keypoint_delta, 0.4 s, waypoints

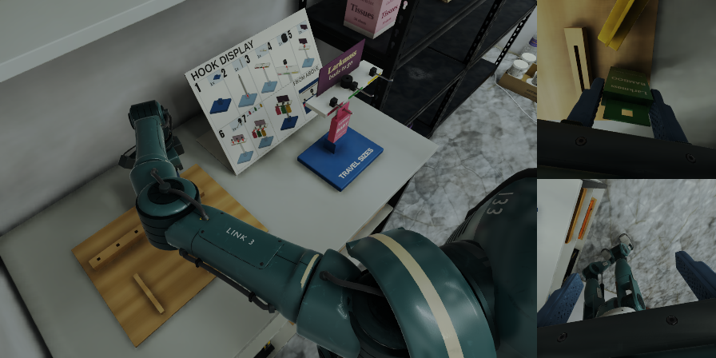R 595 386 516, -1 100 -4, 100 1 -9, 110. L -260 694 513, 0 100 1, -52 0 85, 52. Base. Camera 756, -2 81 58, 100 2 0

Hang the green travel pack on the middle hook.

R500499499499501501499501502 L501489499501499497496500506 B500500500
